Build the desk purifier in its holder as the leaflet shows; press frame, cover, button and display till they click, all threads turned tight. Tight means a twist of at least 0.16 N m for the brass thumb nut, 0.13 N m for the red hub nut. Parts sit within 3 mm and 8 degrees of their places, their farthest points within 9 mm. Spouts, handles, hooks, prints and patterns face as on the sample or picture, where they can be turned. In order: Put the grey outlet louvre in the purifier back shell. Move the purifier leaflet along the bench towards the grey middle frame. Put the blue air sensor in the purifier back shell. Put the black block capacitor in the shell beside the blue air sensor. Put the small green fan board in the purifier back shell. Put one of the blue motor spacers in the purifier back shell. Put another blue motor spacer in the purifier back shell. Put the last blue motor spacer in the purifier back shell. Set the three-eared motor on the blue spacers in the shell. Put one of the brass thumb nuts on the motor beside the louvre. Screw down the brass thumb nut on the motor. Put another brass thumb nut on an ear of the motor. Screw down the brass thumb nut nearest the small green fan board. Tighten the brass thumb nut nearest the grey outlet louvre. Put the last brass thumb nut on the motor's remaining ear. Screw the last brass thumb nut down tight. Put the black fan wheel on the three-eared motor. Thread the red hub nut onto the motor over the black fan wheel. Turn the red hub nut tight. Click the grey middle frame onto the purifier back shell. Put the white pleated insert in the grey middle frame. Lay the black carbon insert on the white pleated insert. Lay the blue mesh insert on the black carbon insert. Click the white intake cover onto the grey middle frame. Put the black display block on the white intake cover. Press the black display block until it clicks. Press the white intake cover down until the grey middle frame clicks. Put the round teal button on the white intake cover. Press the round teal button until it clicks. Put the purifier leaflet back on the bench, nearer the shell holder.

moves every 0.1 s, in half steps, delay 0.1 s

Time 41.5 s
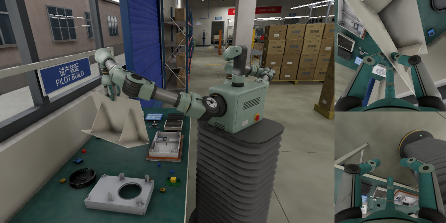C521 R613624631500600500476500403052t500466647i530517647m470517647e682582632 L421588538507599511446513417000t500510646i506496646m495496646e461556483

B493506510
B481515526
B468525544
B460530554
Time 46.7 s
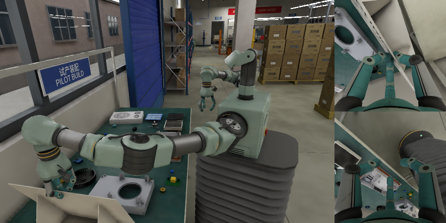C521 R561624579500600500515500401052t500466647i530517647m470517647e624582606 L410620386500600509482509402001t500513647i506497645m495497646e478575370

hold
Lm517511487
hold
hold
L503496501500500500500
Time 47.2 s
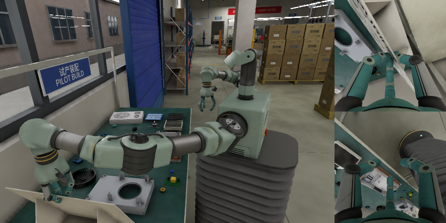C521 R561624579500600500515500401052t500466647i530517647m470517647e624582606 L410622384501600508482508402001t500513647i506497645m495496646e478575370

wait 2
Li483510488
L503496501500500500500
hold
Li484510488
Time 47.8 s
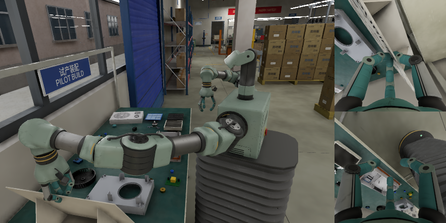C521 R561624579500600500515500401052t500466647i530517647m470517647e624582606 L410621384501600509482509402001t500513647i506496645m496496646e478575370

Lm516511487
Li485510488m515511487
L503496501500500500500
Li486510488m514511488
L503496501
Lm513511488
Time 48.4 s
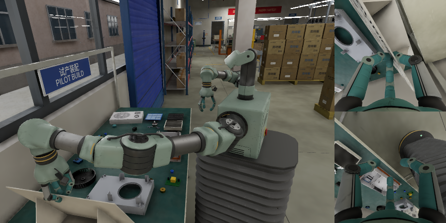C521 R561624579500600500515500401052t500466647i530517647m470517647e624582606 L410621384501600510482510402001t500512647i506496645m495496645e478575370

Lt500485491i489509490m511510489
Lt500495495i500503496m499504495
Lt500510499i516494501m483495501
Lt500517500i524490503m475490503
Lt500517501i522489504m476489504
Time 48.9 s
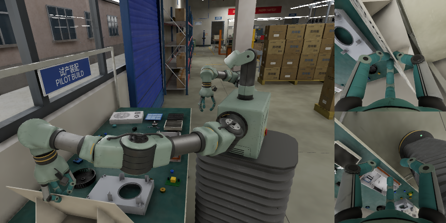C521 R561624579500600500515500401052t500466647i530517647m470517647e624582606 L410621384502600510482510402014t500517646i513494644m488494644e478575370

Lt500513501i511493502m488493502
Lt500505500i503497500m497497500
Lt500499500i499499500m502499500
Lm502500500
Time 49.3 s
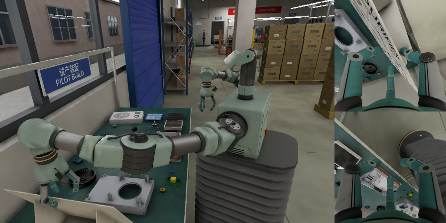C521 R561624579500600500515500401052t500466647i530517647m470517647e624582606 L410621385501600509482509402048t500532647i528485646m471485647e478575370

Lt500497500i498500500m502500500
hold
Lm501500500
hold
Li499500500m501500500
Lm501500500
Lm501500500
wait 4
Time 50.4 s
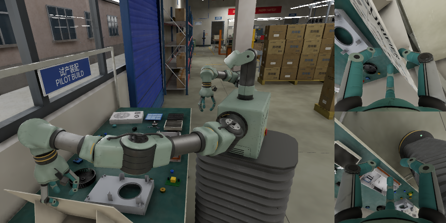C521 R561624579500600500515500401052t500466647i530517647m470517647e624582606 L410621384501600509482509402043t500529647i526485646m474485646e478575370

L503496501497500502500
hold
L503496501496500500500
hold
hold
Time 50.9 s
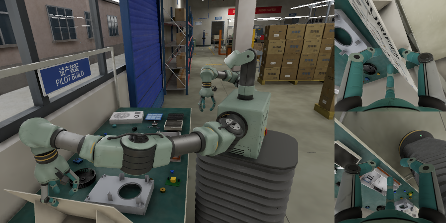C521 R561624579500600500515500401052t500466647i530517647m470517647e624582606 L410621384501600507482508402043t500529647i526485646m474485646e478575370

hold
L505488501
L508476502
L509462504
L509452504t500505500i504498500m496498500
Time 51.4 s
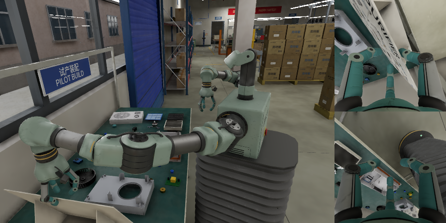C521 R561624579500600500515500401052t500466647i530517647m470517647e624582606 L410621385501600507482507402043t500529647i526485646m474485646e478574371

L516452512t500514500i510494500m490494500
L531458521498502501500t500515499
L558472540495506503500
L583486556491508505500t500502500
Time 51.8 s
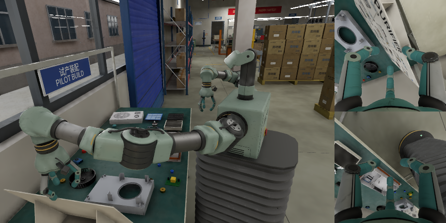C521 R561624579500600500515500401052t500466647i530517647m470517647e624582606 L412613386501600507482507402062t500541647i533481646m467481647e479571370

L602516568490510506500t500498500
L609550573490512506500t500497500
L607584572490512503500t500498500
L599604567490512503500
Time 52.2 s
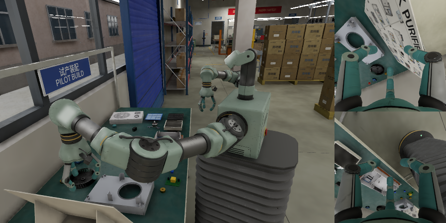C521 R561624579500600500515500401052t500466647i530517647m470517647e624582606 L426614396498600501477501403067t500543646i536480646m465479646e486575361

L583600556492510502500
L565582544
L544552528498504501500
L524526514
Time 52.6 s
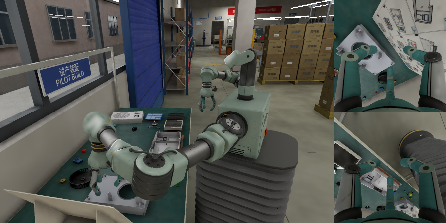C521 R561624579500600500515500401052t500466647i530517647m470517647e624582606 L440630406496600496471495404066t500541646i536480646m464479646e489582356

hold
hold
hold
hold
hold
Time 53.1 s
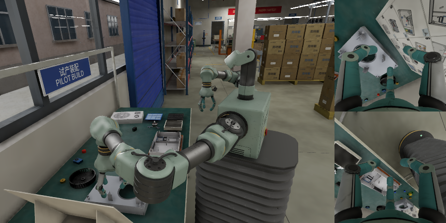C521 R561624579500600500515500401052t500466647i530517647m470517647e624582606 L442634407496600496471495405066t500541646i536480646m464479646e490584356

hold
L500498500
hold
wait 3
B500500495
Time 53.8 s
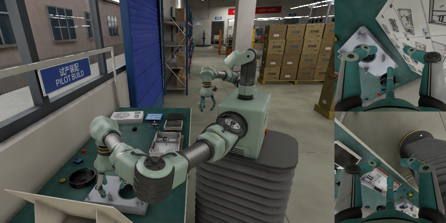C521 R561624579500600500515500401052t500466647i530517647m470517647e624582606 L442634407496600496470495405066t500541646i536480646m464479646e489584356

B499499485
B498499470
B497498456
B497498444
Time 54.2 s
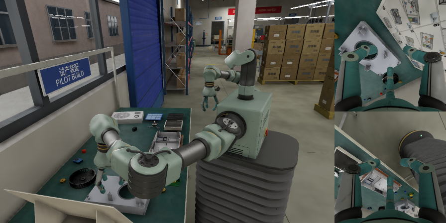C521 R567624580500600500509500400052t500466647i530517647m470517647e630582604 L440634415496600496465495406066t500541646i536480646m464479646e486584360

B496497434
B496497427
B495497422
B495497421
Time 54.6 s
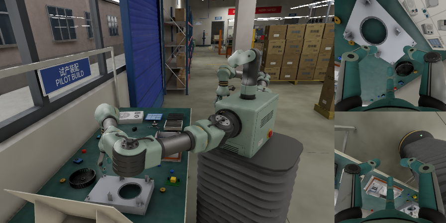C521 R592624582500600500490500400052t500466647i530517647m470517647e656582594 L435634445495600497448495415066t500541646i536480646m464479646e470584380

B495497422
B496497426
B496498433
B496498443
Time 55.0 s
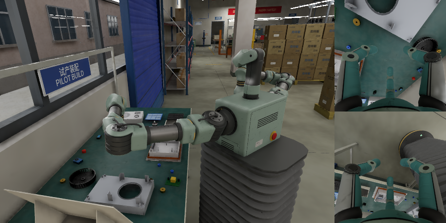C521 R620624578500600500469500405052t500466647i530517647m470517647e685582576 L437634478494600498431495428066t500541646i536480646m464479646e457584407

B497498455
L500498496 B498499468
B499500483
B500501491
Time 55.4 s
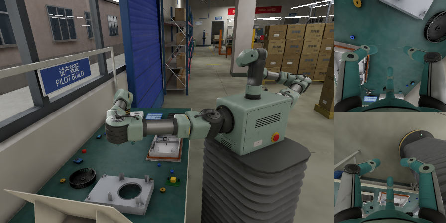C521 R634624574500600500459500409052t500466647i530517647m470517647e701582562 L441634495494600499423495436066t500541646i536480646m464479646e452584426

B502504487
B503509473
B504514458
B505518445
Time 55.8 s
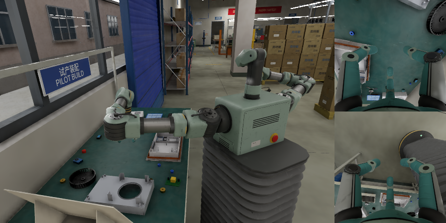C521 R638624571500600500453500412052t500466647i530517647m470517647e703582557 L441634504494600499420495441066t500541646i536480646m464479646e449584432

B507521435
B508523427
B508524422
B508525420
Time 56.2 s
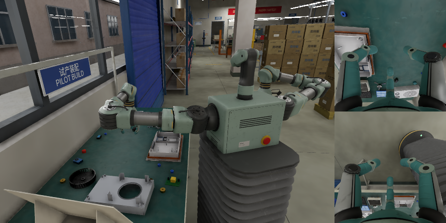C521 R648624560500600500437500422052t500466647i530517647m470517647e709582535 L442634530494600501410495457066t500541646i536480646m464479646e437584457

B509524422
B508523426
B507521433
B506518442
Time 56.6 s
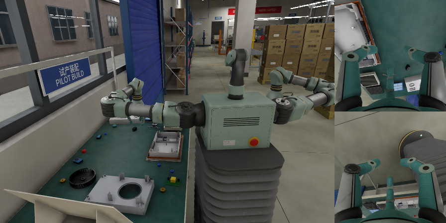C521 R656624546500600500424500435052t500466647i530517647m470517647e712582507 L448634557494600501403495475066t500541646i536480646m464479646e429584490

B505515454
B503510467
B501506481
hold
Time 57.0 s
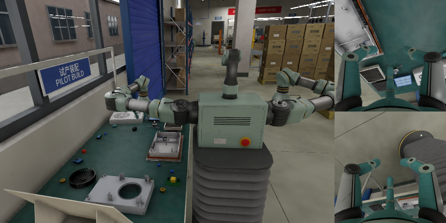C521 R661624536500600500415500447052t500466647i530517647m470517647e711582489 L456634576495600502401495489066t500541646i536480646m464479646e428584512

hold
hold
hold
hold
